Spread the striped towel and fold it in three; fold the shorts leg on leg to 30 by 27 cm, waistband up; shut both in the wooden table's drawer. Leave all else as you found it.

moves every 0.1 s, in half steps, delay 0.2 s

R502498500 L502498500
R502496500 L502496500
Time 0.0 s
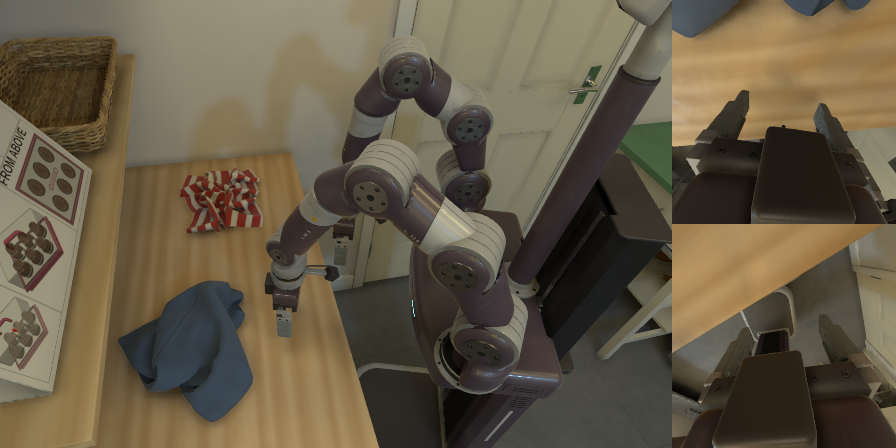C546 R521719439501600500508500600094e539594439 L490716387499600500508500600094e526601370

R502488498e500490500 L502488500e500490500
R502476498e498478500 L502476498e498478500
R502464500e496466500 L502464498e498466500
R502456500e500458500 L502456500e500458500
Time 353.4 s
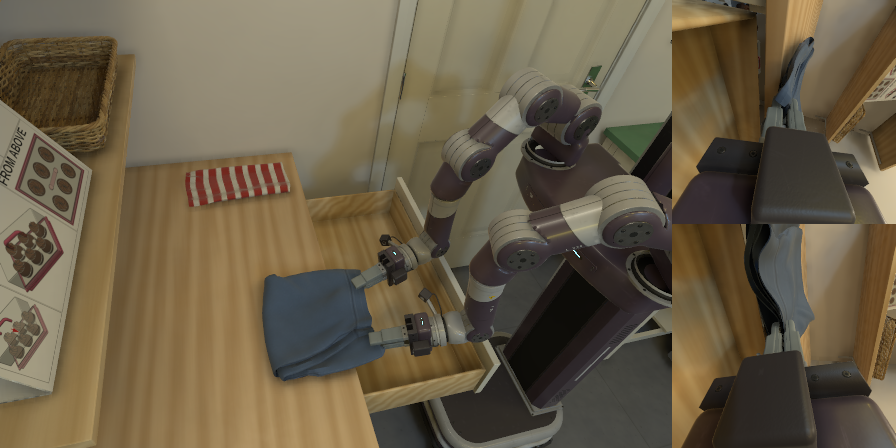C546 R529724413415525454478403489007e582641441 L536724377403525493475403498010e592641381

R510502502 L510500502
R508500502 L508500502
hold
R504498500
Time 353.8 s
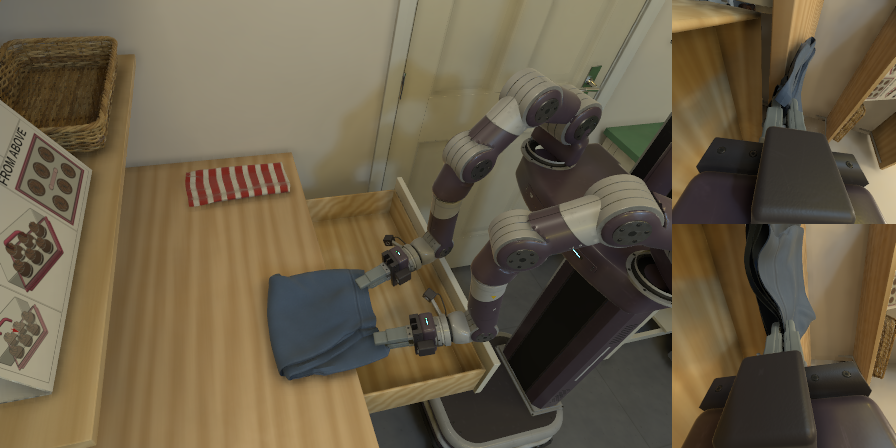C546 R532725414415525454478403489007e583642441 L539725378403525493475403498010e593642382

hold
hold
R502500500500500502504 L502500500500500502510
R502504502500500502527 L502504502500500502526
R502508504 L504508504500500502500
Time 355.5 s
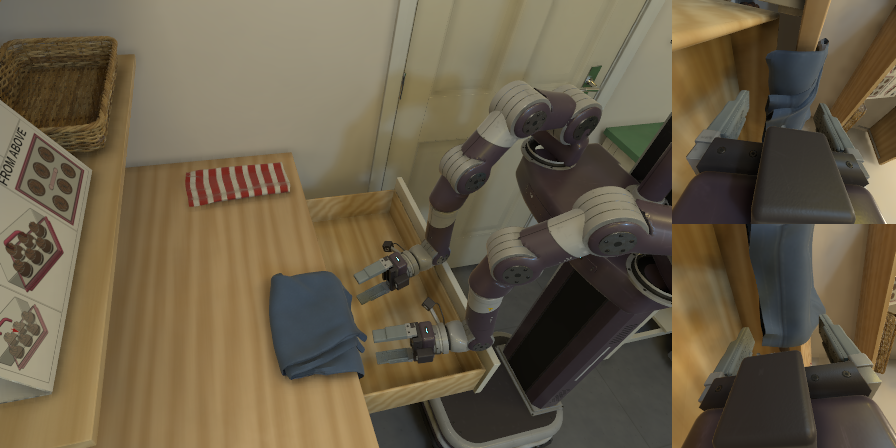C546 R533734417414521454482402490094e584653444 L540735379402520493480402498094e596654384

hold
hold
hold
hold
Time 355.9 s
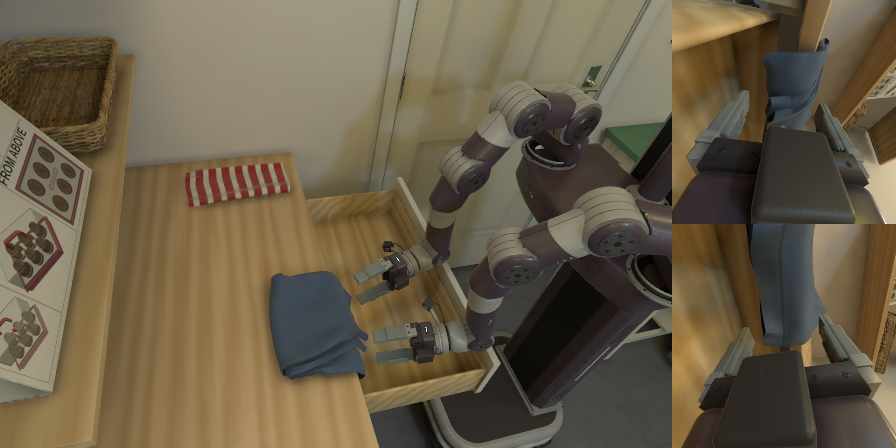C546 R533734417414521454482402490094e584653444 L540735379402521493480402498094e596654384

hold
hold
hold
hold
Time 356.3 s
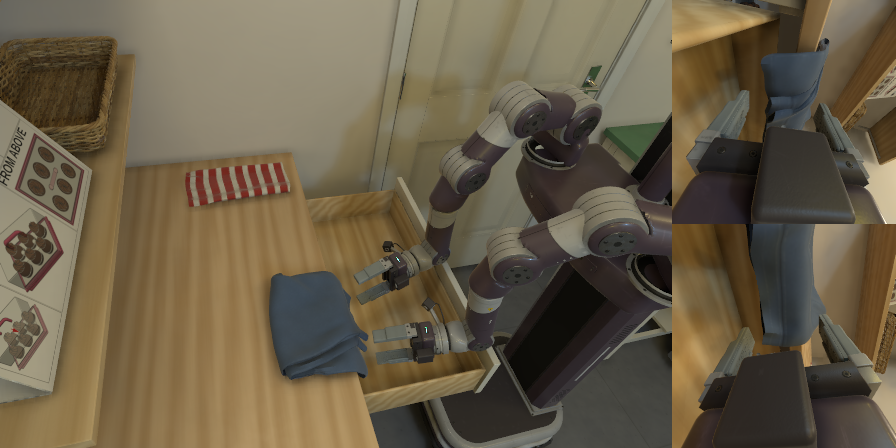C546 R533734417414521454482402490094e584653444 L540735379402521493480402498094e596654384

hold
hold
hold
hold
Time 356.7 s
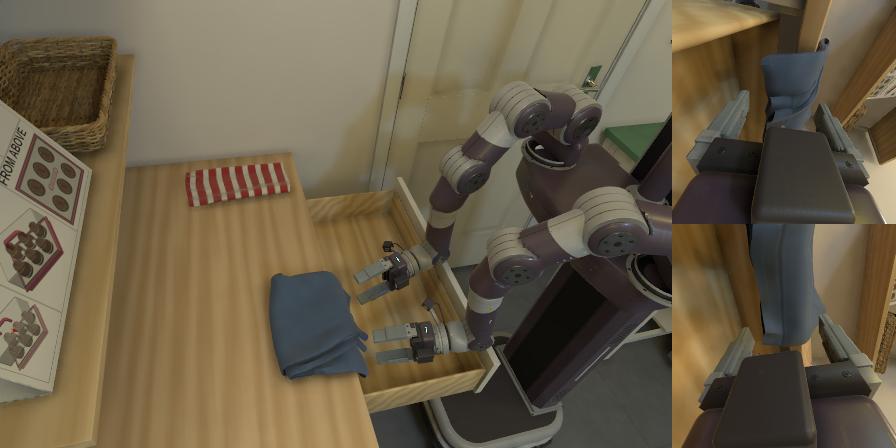C546 R533734417414521454482402490094e584653444 L540735379402521493480402498094e596654384

hold
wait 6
R498500500498500502500 L498500500500500502500
R496502498 L496502500498500504500
R494504496498500504500 L492502500498500506500
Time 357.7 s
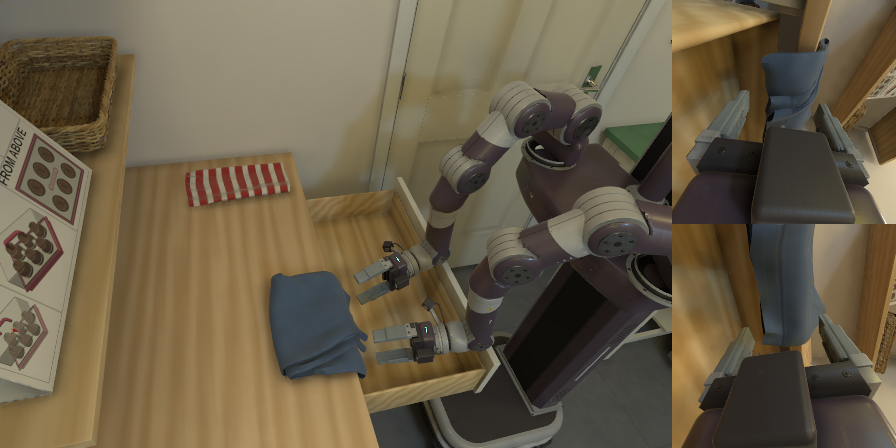C546 R533734417414521454482402490094e584653444 L540735379402521493480402498094e596654384

R490504494496500506500 L488502502500502510500
R488506494496498508500 L486504500500502512500
R486504494496498508500 L484504500498500512500
R488502494494500510500 L484500500498500512500
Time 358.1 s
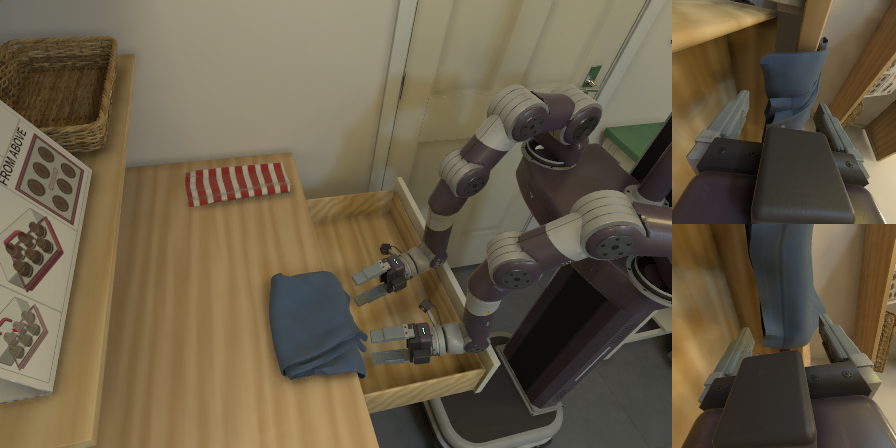C546 R531735416413517454485402492094e584656444 L538735379402516493484401499094e596658383

R488500496494500510500 L486498500498500512500
R488498496494500510500 L486496498498500514500
R488494496494500512500 L488496498500500514500
R490494496494500512500 L488494498500500512500
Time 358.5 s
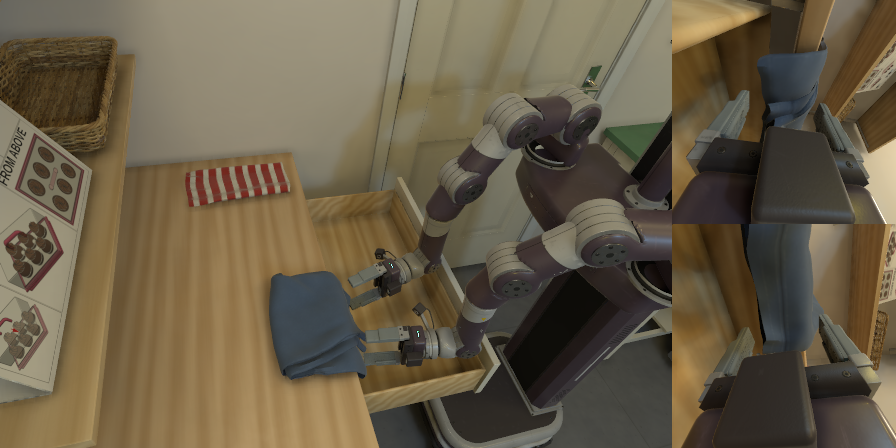C546 R528736415412510453491400496094e585662445 L534736379400507493493400500094e598664383

R490494496494500512500 L488494498500500512500
R492494498494500512500 L490494500498500512500
R494496498494500510500 L494496500498500510500
R496496498496500508500 L496496500500500508500
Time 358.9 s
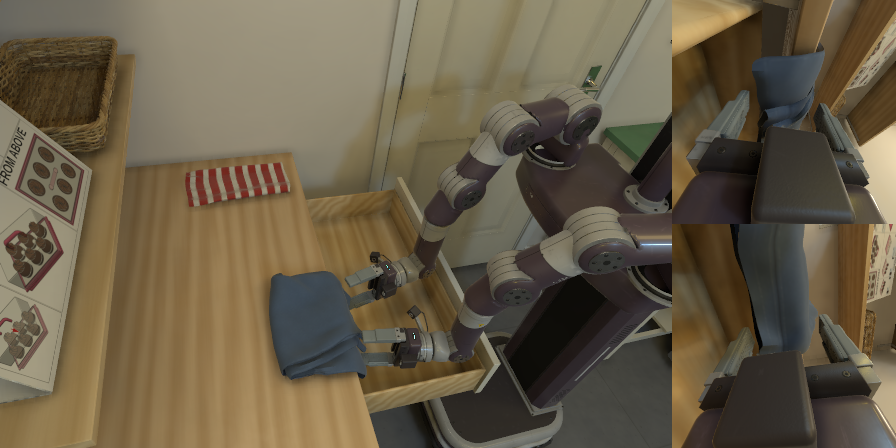C546 R525735414412500452500400500094e587668446 L531735379400497493503400500094e600669382

R498496500498500504500 L498496498
R500496500498500502500 L500498500500500502500
hold
L502498500
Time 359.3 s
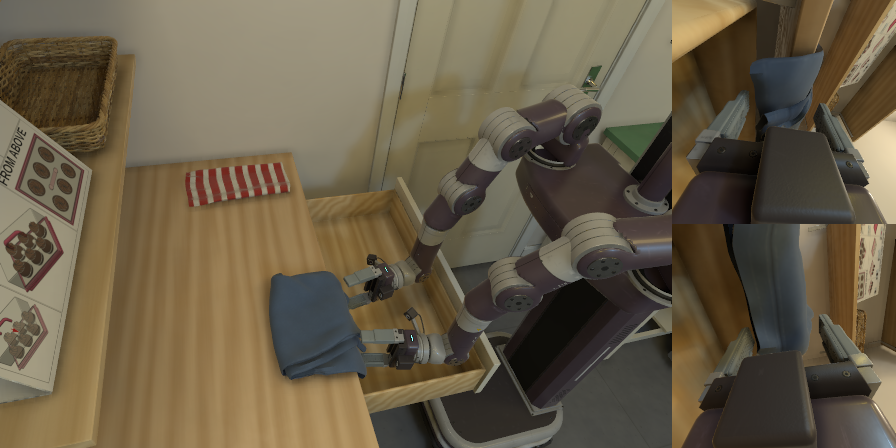C546 R523735414412494452506400503094e588672447 L530735379401492493508400501094e602673382

hold
hold
hold
R498498500 L498498500
R494498498 L494498500
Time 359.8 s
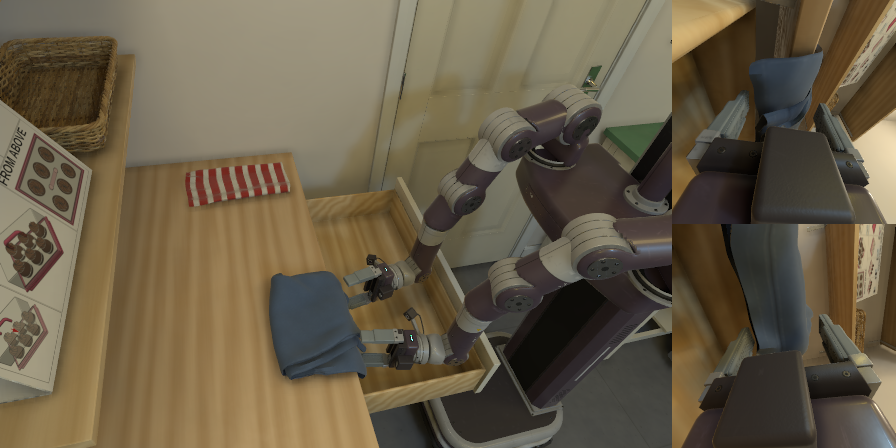C546 R523735414412493453506400504094e588672447 L530735379401491493509400501094e602673381

R492498496 L492498498
R488500496500500502500 L490498498
R486500494 L486496496
R484498494 L482496496
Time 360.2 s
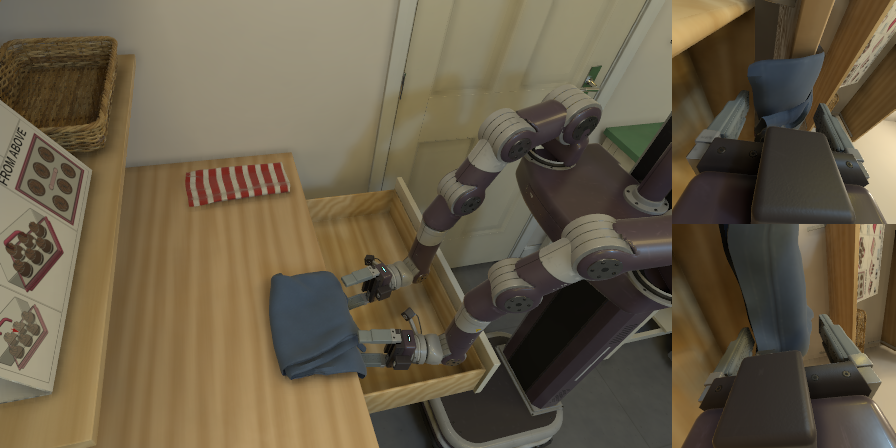C546 R521735413412493453506400504094e588672447 L528735379401491493509400501094e602673381

R482496494 L482496496
R482498494500502502500 L482496496
R480498494 L482496494
R480498496 L482496494
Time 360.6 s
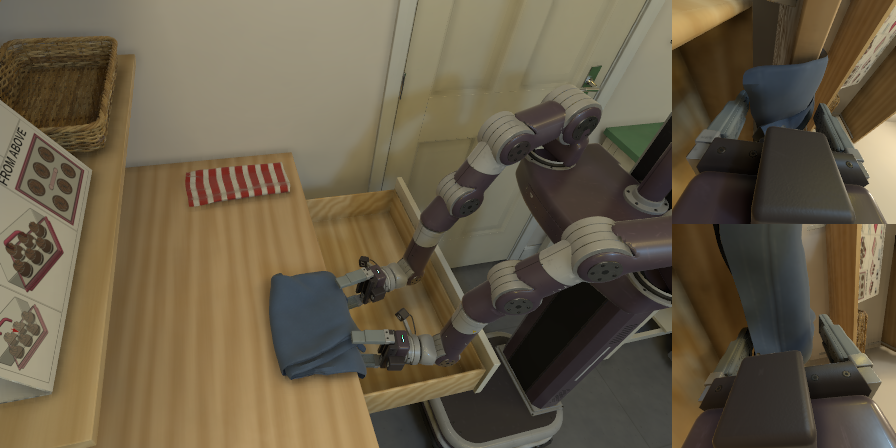C546 R517735412412492453507400504094e587674447 L524735378401491493509400501094e602674381

R480496496502500498500 L480496494500500498500
R480496494 L478494494
R482494494 L482496496
R484496496500500498500 L484498496500500498500
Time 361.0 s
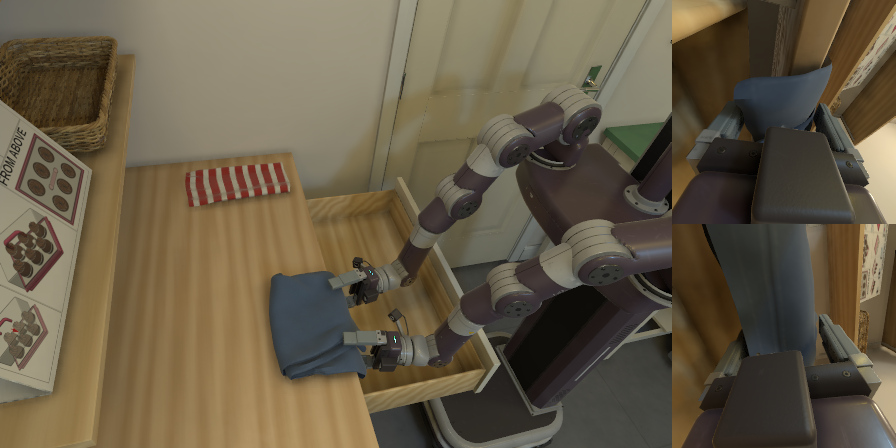C546 R513735411412492453507400503094e587676447 L519734377401492493508400501094e602675379

R488498496502500494500 L488500496502500494500
R492502496506500490500 L492502498502500490500
R494502498506500490500 L494504498502500488500
R496504498506500490500 L496508498500500488500
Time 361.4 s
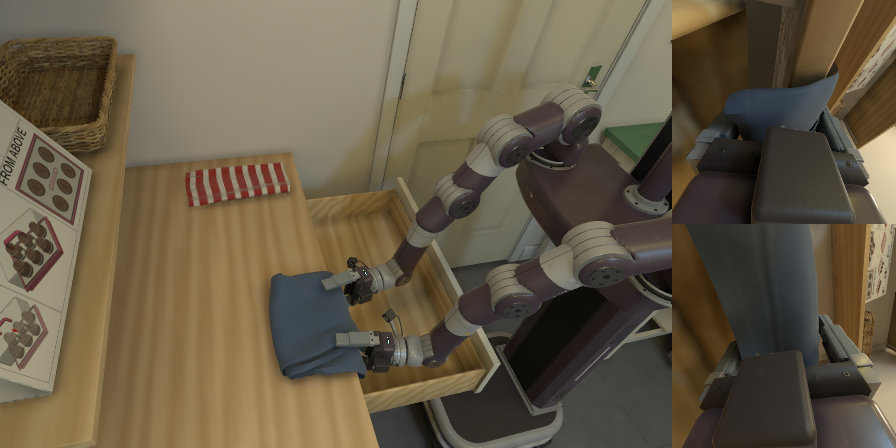C546 R509735410412495453504400502094e586675447 L516734376400495493505400500094e601675379

R498504498504500492500 L498506500500500490500
R500502498504500494500 L500504500500500492500
hold
hold
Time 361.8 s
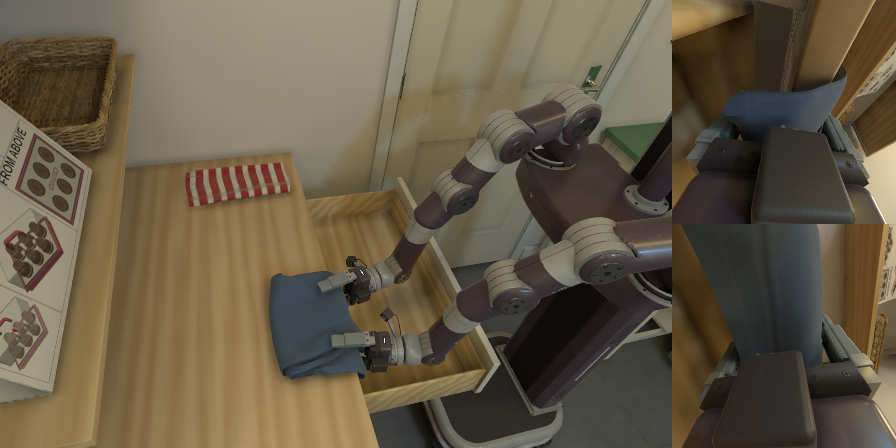C546 R508736409412502453498400499094e584671446 L515736376400502493498400500094e599671379

hold
L502498500
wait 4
R502498500
R502502500 L502500500
R502504500 L502504500
R502504500 L502504500
R502502500 L502504500
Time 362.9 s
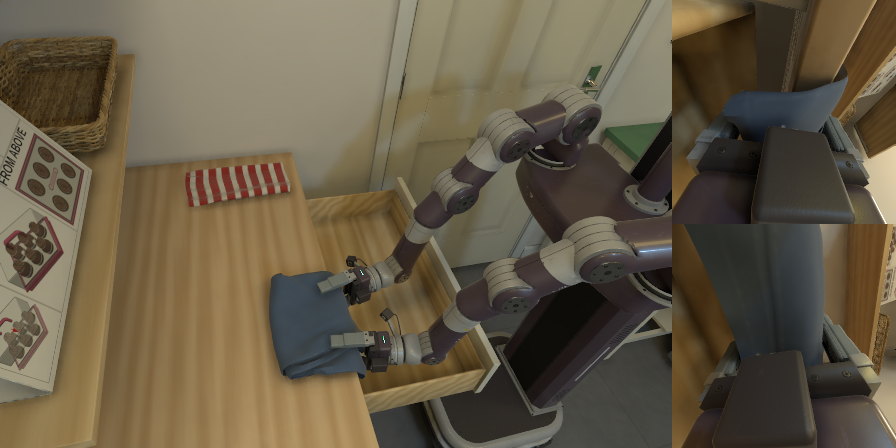C546 R508737409412504453497400498094e584671446 L515736376400503493497400500094e599670379

R502504500 L502504500
R502504500 L502504500
R502504500 L502504500
R502502500 L502504500
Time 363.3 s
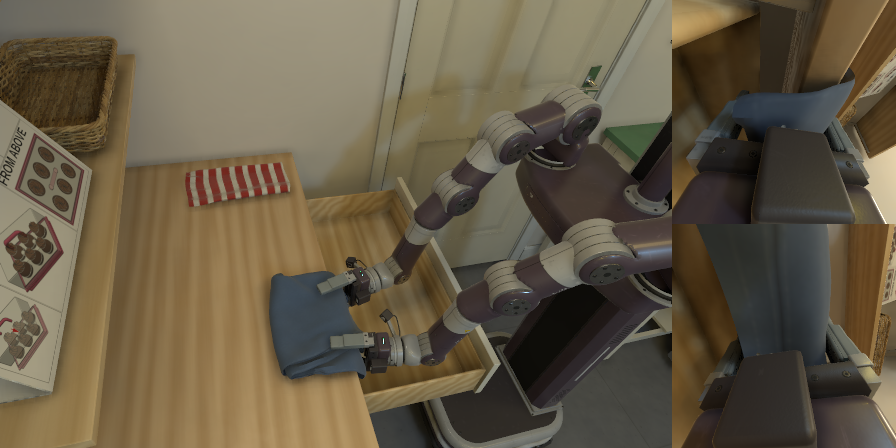C546 R508738409412504453497400498094e584672446 L515738376400503493497400500094e599672379

hold
L502498500
hold
hold
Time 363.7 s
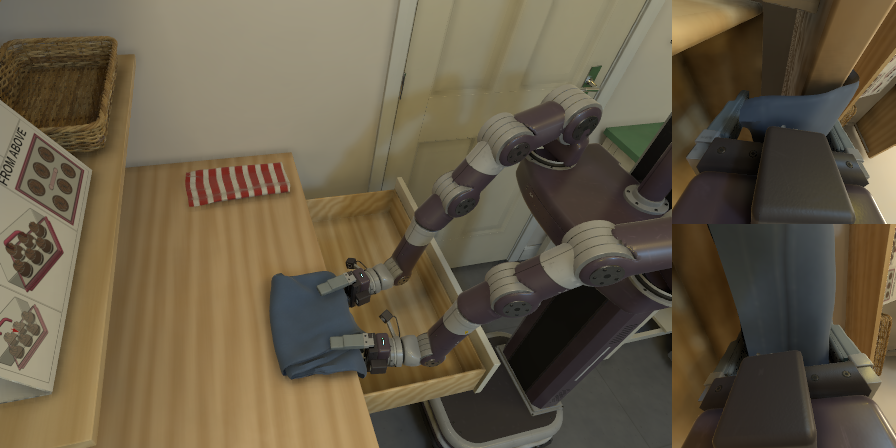C546 R508739409412504453497400498094e585673446 L515738376400503493497400500094e600673379

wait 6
L504500500
R504498502
R506498502 L506500502
R508498502 L510498502
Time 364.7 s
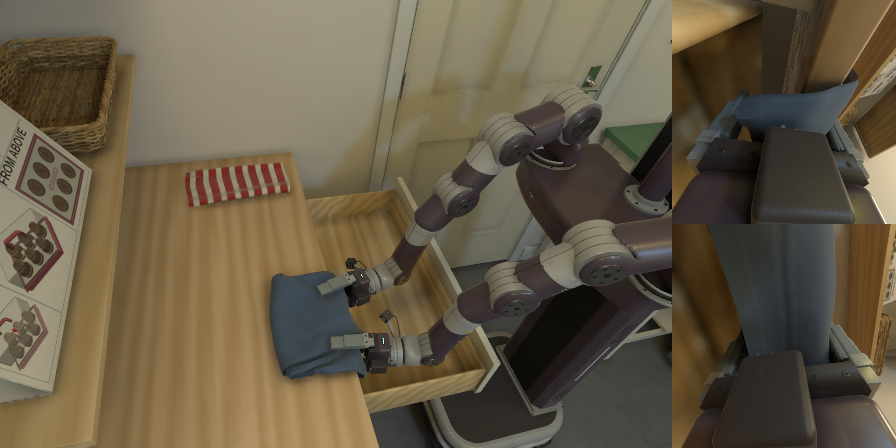C546 R508739409412504453497400498094e585673446 L515738376400503493497400500094e600673379

R510500502 L512498502
R514500502 L514500502
R514500504 L514500504
R514498504 L514498504
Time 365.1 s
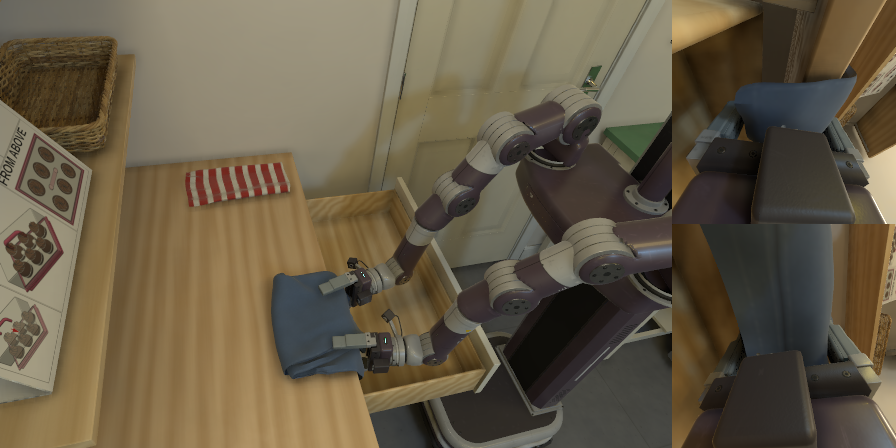C546 R509739410412504453497400498094e585673446 L516738376400503493496400500094e599672379

R512498504 L514500504
R512498502 L514500504
R512498502 L512500504
R510498502 L510498502
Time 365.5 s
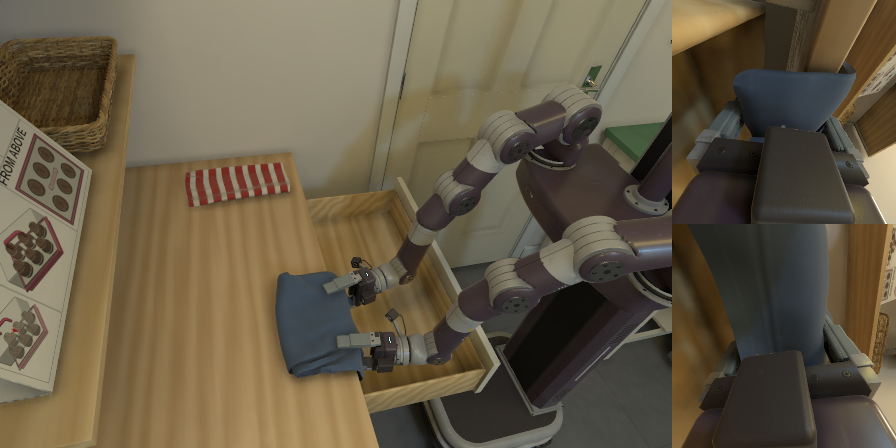C546 R512739410412504453497400498094e585672446 L519738377400504493496400500094e599671379

L506498502
hold
R502498500
hold
hold
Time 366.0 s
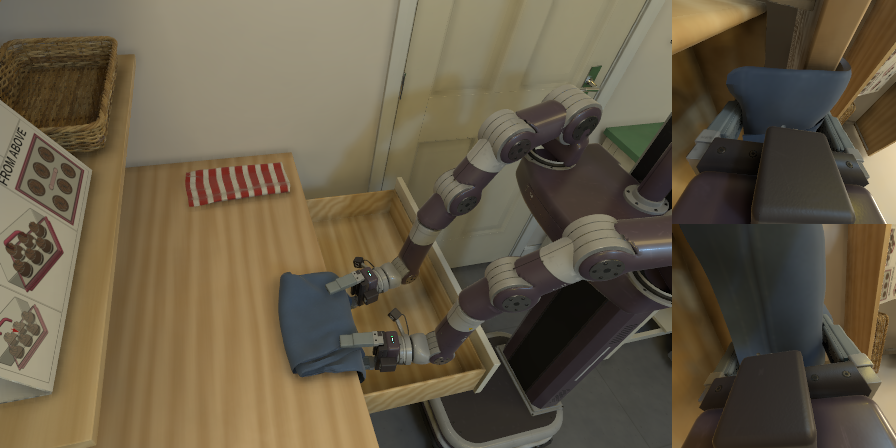C546 R513739411412504453497400498094e585671446 L520738377400503493497400500094e599671380

hold
R502496500 L502496500
R502492500 L502494500
R502488500 L500490500
R500484500 L500486500
R500482498 L500482498
R502480498500500498500 L498478498502500498500
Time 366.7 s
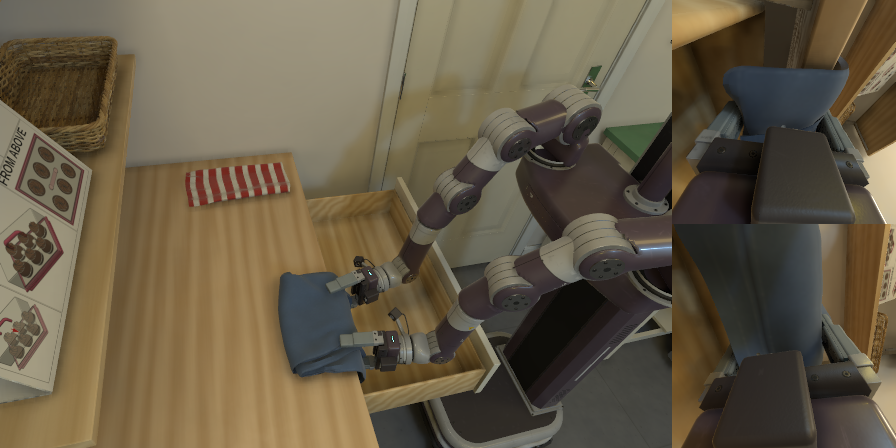C546 R513738411412504453497400498094e585670446 L520737377400504493496400500094e599670380

R502480500 L500480500
R502480500 L500480500500500500497
R500480500 L502482500500500500500
R502480498500498498497 L502480500500500498500
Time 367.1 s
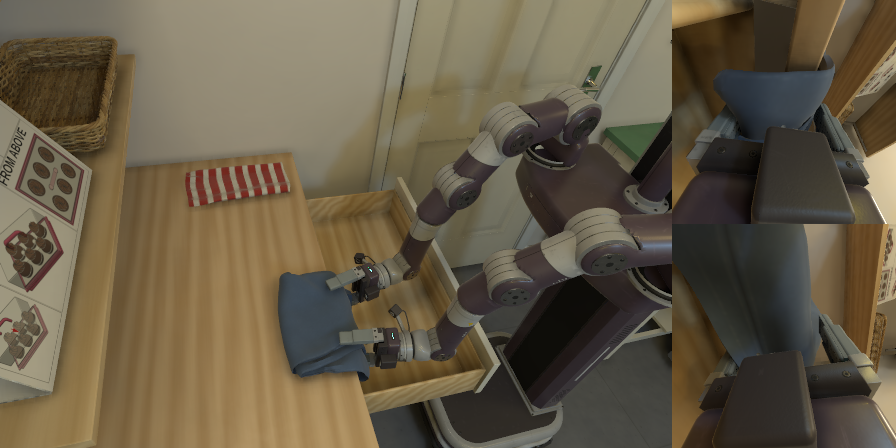C546 R513734411412505453496400498094e583666445 L520734377400505493495400499094e597665380

R504480500502498496500 L504480500500500496500
R508482502502500496500 L506482502500500496500
R510484502502500496500 L510484502500500496500
R512488502502500496495 L510488504500500496495
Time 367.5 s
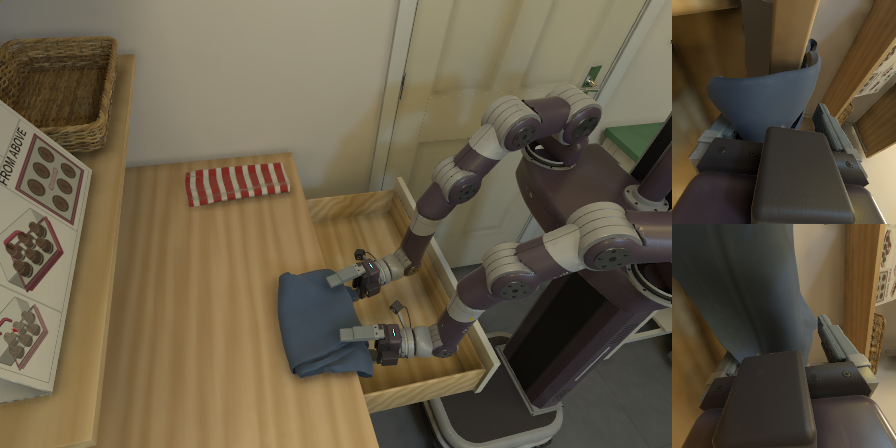C546 R514731410412507452494400497091e582660445 L520730377400506493494400499091e595660380

R516492502502500496500 L514492504500500494500
R518496504502500496497 L518496504500500494497
R518496504502500496500 L520496504502500496500
R520496504502500496494 L518496504502500496494
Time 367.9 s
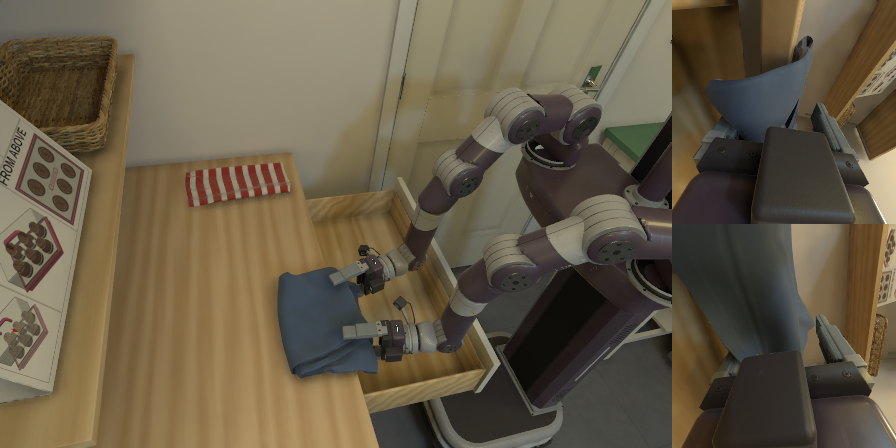C546 R516729411412510453491401496086e581655444 L522728378401510493490401499086e594655381

R518494504502500498500 L516494504
R516492504502500498491 L516492504500500498491
R514488502 L516490504500500498500
R514486502502500498491 L514486504500500498492
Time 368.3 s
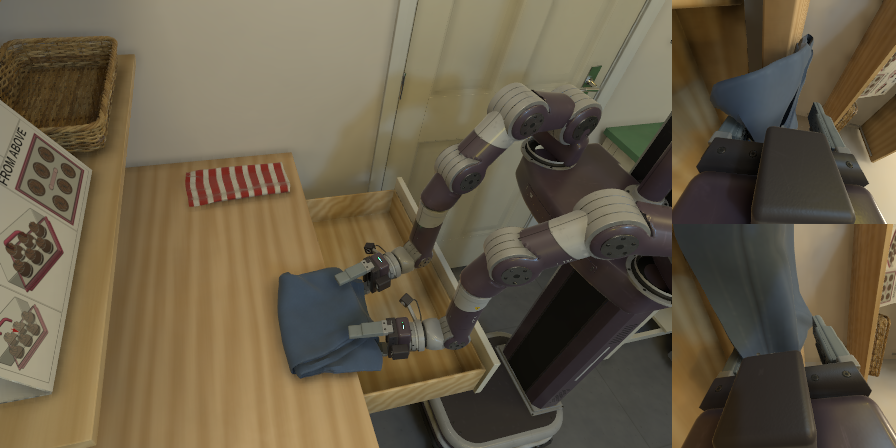C546 R520728412413513453488401494077e581652444 L525727379401513493487401498077e593652381

R512484502502500498500 L514486504500500498500
R512486504500500498494 L512486502500500498493
R510486504500500498500 L510488502500500498500
R508486502500500498496 L510488502500500498497
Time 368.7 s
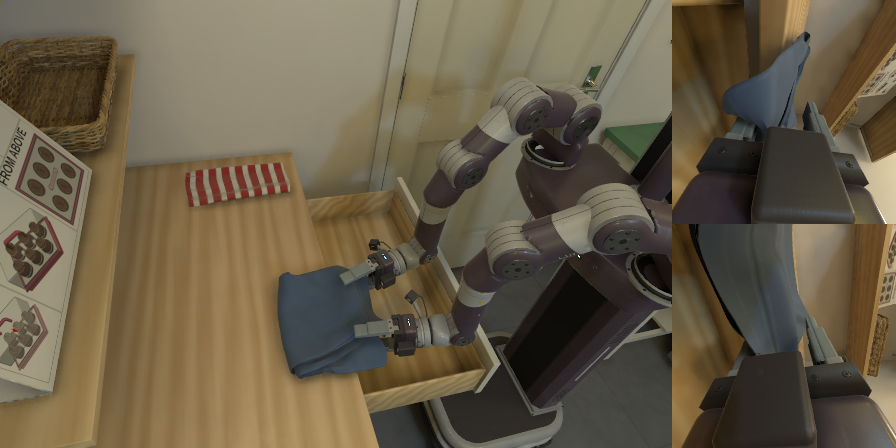C546 R522726412413516453486401493060e581648443 L528725379401515493485401498060e593648382

R506490500 L508490502
R506492500 L506492502
hold
L502496500
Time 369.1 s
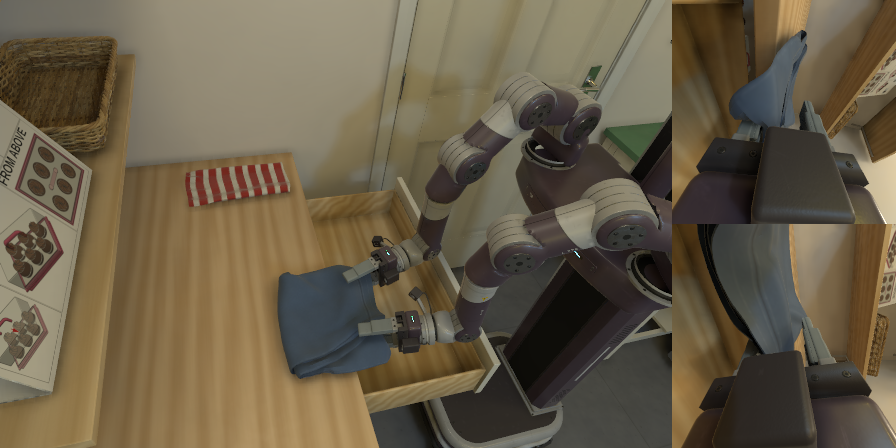C546 R524723413413517453485401493050e581645443 L530723380402517493483401498050e593645383

hold
R500498500502500500500
hold
hold
R502500500500500500497 L502500500500500498496
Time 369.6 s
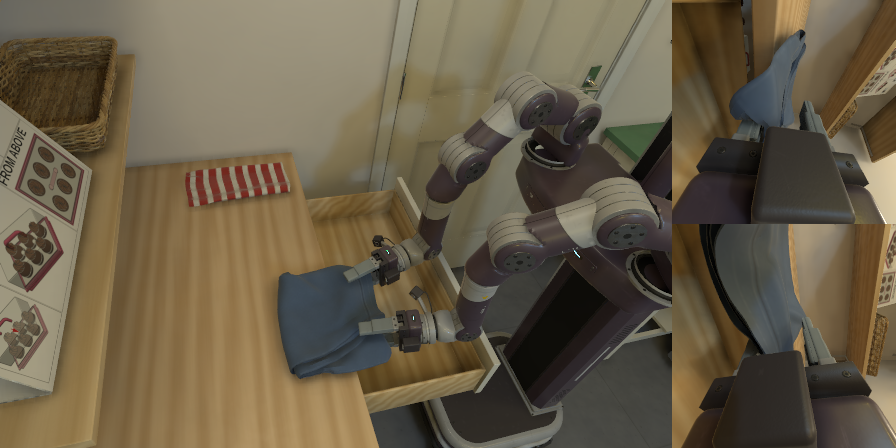C546 R524723413413517453485402492050e581645443 L530723380402517493483401498050e593645383

L502502500500500498489
R504502502500500500492 L502504500
R504506502500500502482 L504506500500500500490
R504508500 L504506500
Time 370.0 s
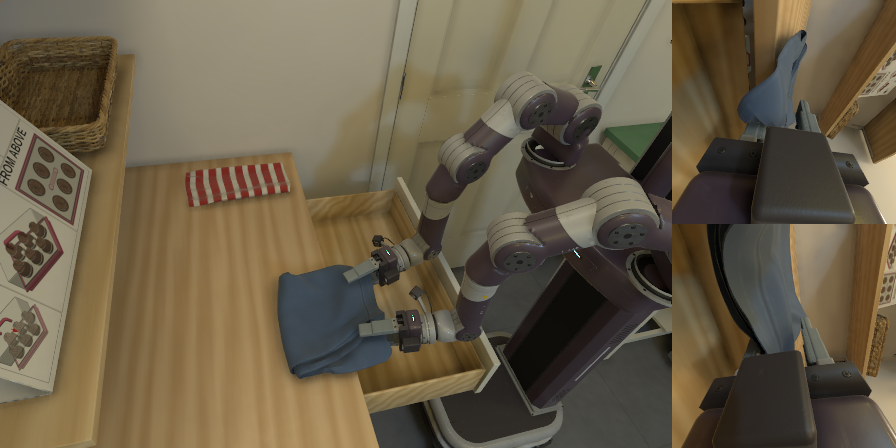C546 R524723413413518453484402492047e581645443 L530723380402518493482402498039e593645383

R502508500498500500492 L504508500498498500492
R502508502 L504508500
R504508502500500500496 L504506500500500500496
R504504500 L504504500
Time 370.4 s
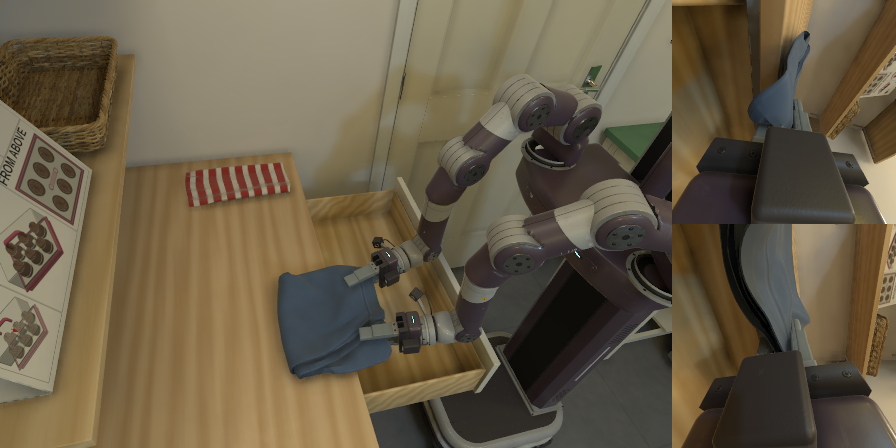C546 R524725413413517453485401492021e581647443 L531725380402518493482402499022e593646383

hold
R502500500
hold
hold
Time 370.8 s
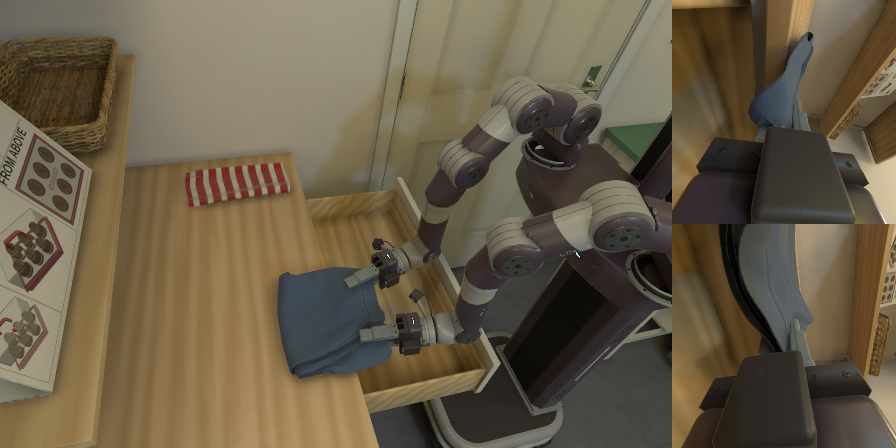C546 R525727413413517453485401492019e582648443 L531726380402518493482402499019e593648383

hold
R502498500500500500491 L502498500500500500491
hold
hold
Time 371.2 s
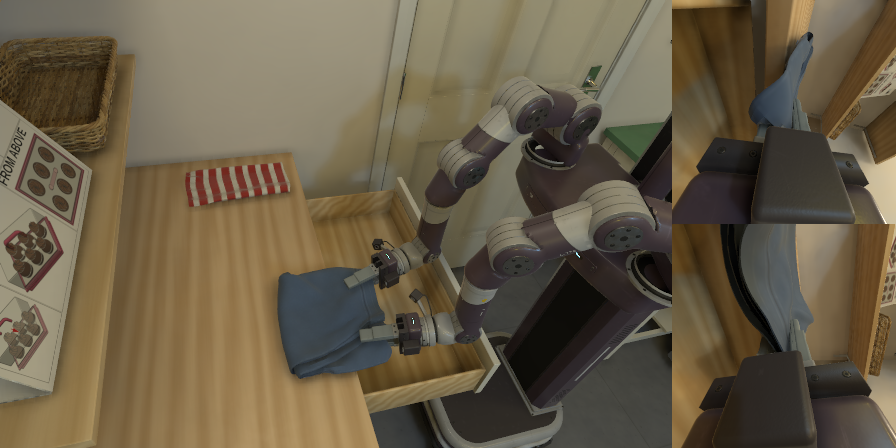C546 R525727413413517453485401492017e582649443 L531726380402518493482402499018e593648383

hold
R502496500500500500492 L502498500500500500493
hold
R502498500500500500495 L502498500500500500495
R502498500500500500495 L502498500500500500495
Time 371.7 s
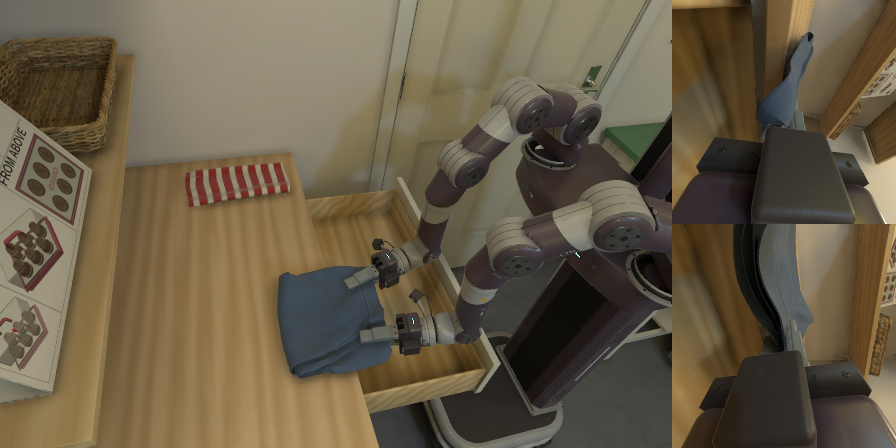C546 R525727413413517453485401492011e582648443 L531726380402518493482402499010e593648383

R502498500500500500495 L502498500500500500495
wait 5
R504498502 L506500500
R508500502 L508500500500500498500
R512502502500500498500 L512502502
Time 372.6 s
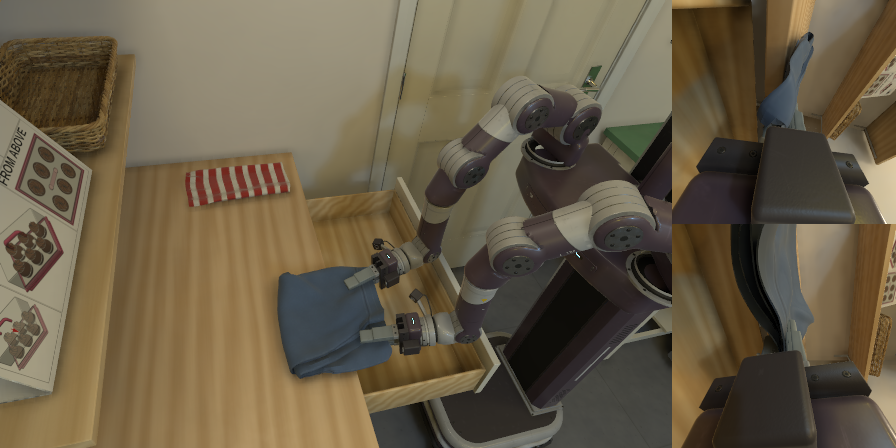C546 R525727413413517453484402492011e582648443 L531726380402518493482402499009e593647383

R516502504502500496500 L516502504502500496500
R520502504502500494500 L520504504502500494500
R522504504502500494500 L522504506502500494500
R522506506502500494500 L522504506502500496500
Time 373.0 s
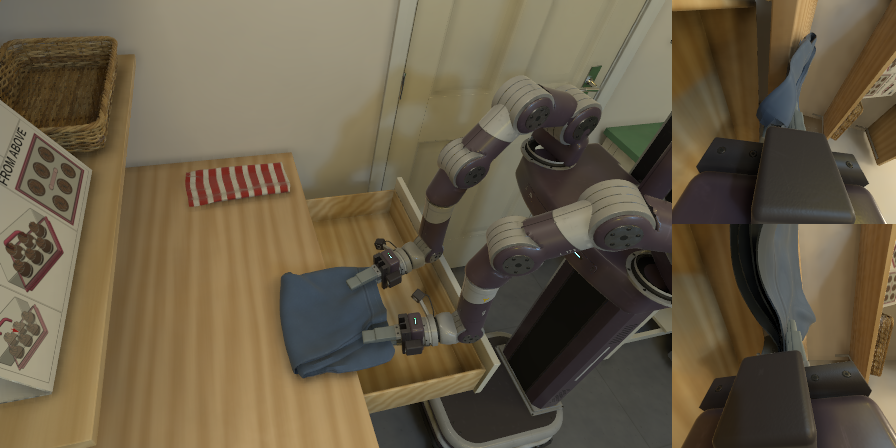C546 R527728414414519453483402491011e582648443 L533727380402520493480402498009e593647384

R520506506502500494500 L522504506502500494500
R518504504500500494500 L518504504
R518502504500500494500 L516504504500500496500
R514502504 L514502504500500496500
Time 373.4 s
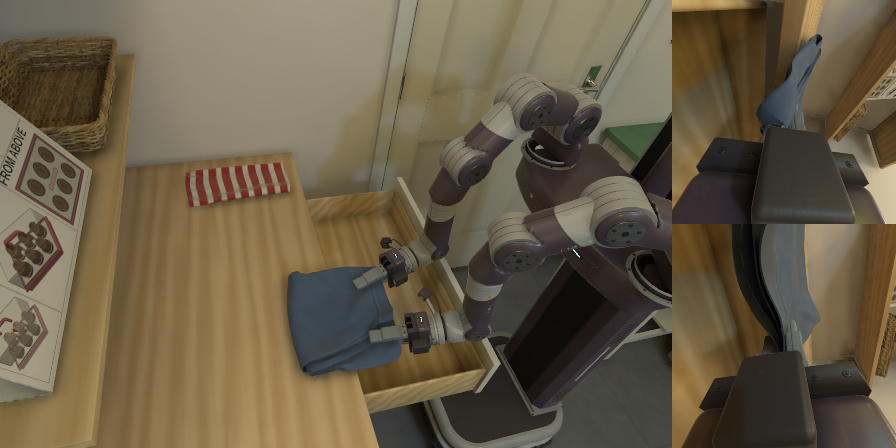C546 R531729415415524454478403490011e583646443 L537728381403524493476403497009e594646385

R510502502502500498500 L510500502
L506500502
hold
L502498500
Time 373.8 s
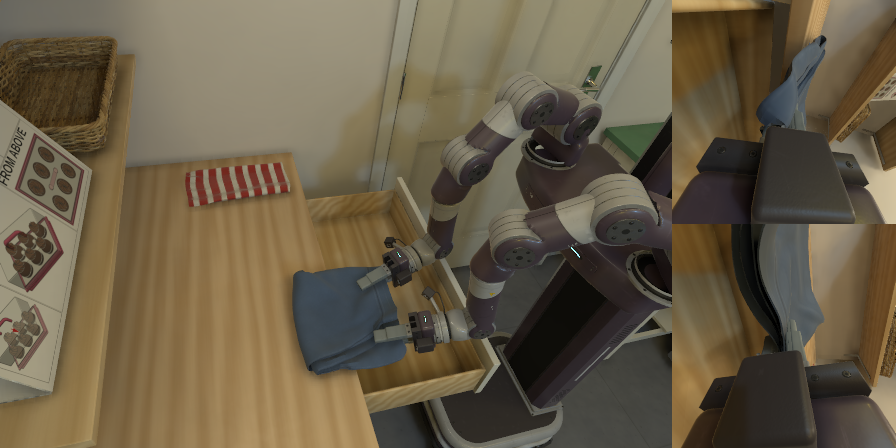C546 R534730416415526454476404489011e583646443 L540729382404527493473404497009e594645386

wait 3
R506504500500500498500 L506504500502500496500
R510510502500500494500 L510510502502500494500
R514518504502500492500 L514518504502500492500
R518524504502500490500 L518526504504500490500
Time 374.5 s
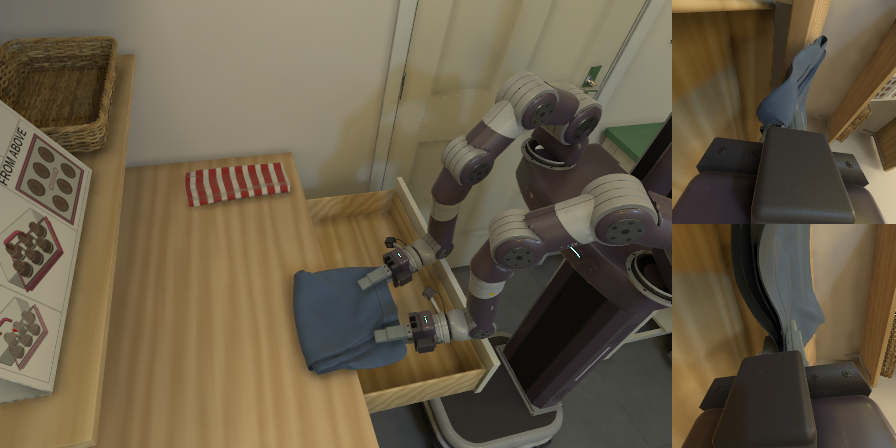C546 R534730416415527454475404489011e583646442 L540730382404528493473404496009e594645386

R522532506502500486500 L522530506504500486500
R524536506504500484500 L524534506504500484500
R524536506504500484500 L524536506506500484500
R524536506504500484500 L524538506506500482500
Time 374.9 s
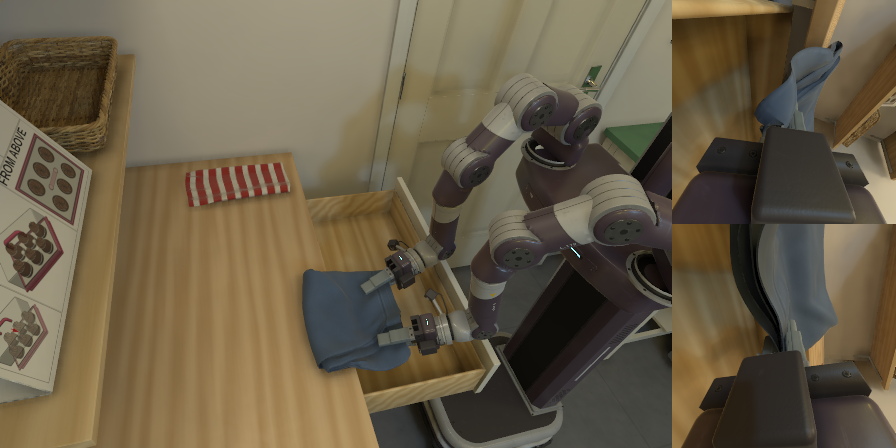C546 R537736417418534454468406488011e583647442 L544735383406534494466406494009e595647387

R522538506506500480500 L522536506506500480500
R520538504506500478500 L522536506506500478500
R520536504506500476500 L522536506506500478500
R520534506506500478500 L522534506506500478500
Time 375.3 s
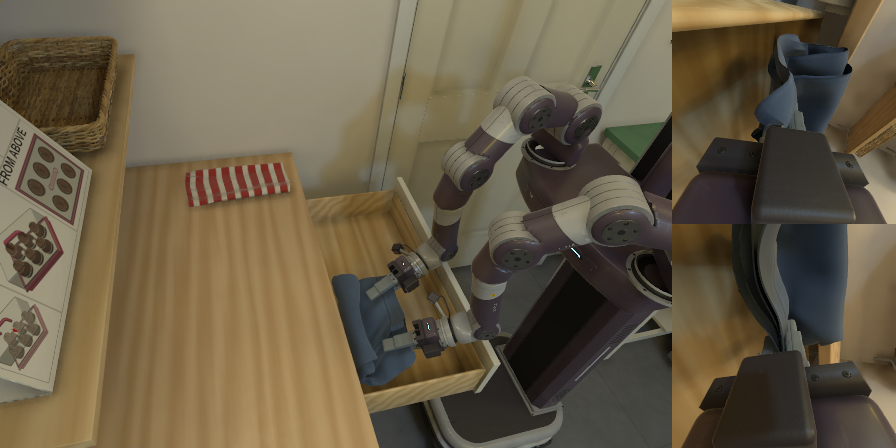C546 R542744418422545456457411485011e584649442 L548743384411546495454412491009e595648388

R522532508506500476500 L522532508506500476500
R522530506506500476500 L522530508506500476500
R522528506506500476500 L524528506506500476500
R524528506506500478500 L524526506508500478500
